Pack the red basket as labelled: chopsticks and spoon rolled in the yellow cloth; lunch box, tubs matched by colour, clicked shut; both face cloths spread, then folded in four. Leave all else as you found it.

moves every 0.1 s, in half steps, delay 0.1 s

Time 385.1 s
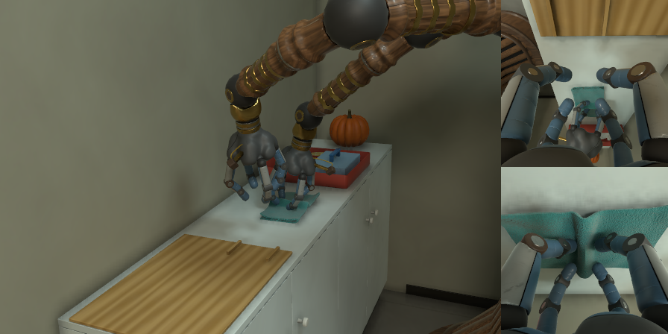C518 R522655652475596511409481464040t500471679i532502679m500530679r469500679e605523594 L501624589511597523407518468060t500539679i540500679m500460679r460500679e547513494

R506504499t500505500i495498500m500494500r506500500
R508504499t500505500i495498500m500495500r505500500
R508504499m500495500r505500500
R508504497t500504501i496499501m500494500r506500500
R508504497t500504501i496499501m500494500r506500500
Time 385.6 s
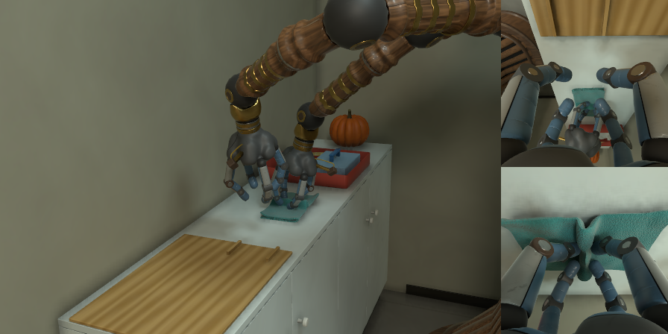C518 R523656652475596511409481465024t500479678i525502678m500523679r477500679e606523593 L501624589511597523407518468060t500539679i540500679m500460679r460500679e547513494

R508504497t500504500i496498500m500494499r506500499
R508504499t500505500i495498500m500493499r507500499
R508506499t500505500i494497500m500493499r507501499
Rt500505500i497497500m500492499r508501499
R508506499t500499499i500497499m500496498r509501498
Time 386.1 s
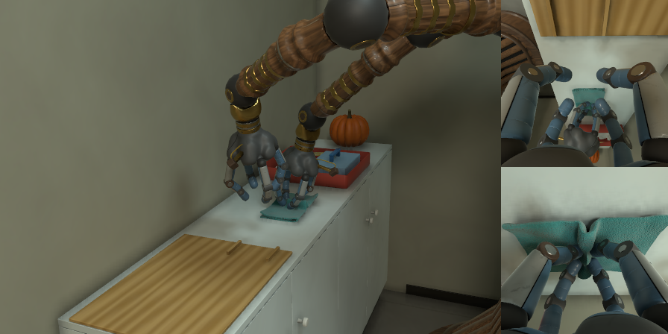C518 R524656652475596511409480465014t500485680i521503680m500519681r481499681e606523593 L501624589511597523407518468060t500539679i540500679m500460679r460500679e547513494

Rt500501499i497496499m500494497r506501497
Rt500508496i488496495m500485492r514501492
Rt500514493i480496490m499477487r521501487
Rt500517490i475497486m499472483r527501483
hold
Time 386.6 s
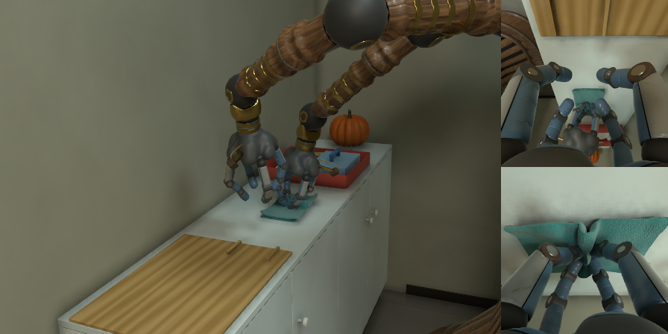C518 R525656651475596511409480464010t500487678i519504679m501516680r484498680e607523593 L501624589511597523407518468060t500539679i540500679m500460679r460500679e547513494

Rt500516491
Ri477496487
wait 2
R504496499
R504486499
R502482502
R502478502
R504478501
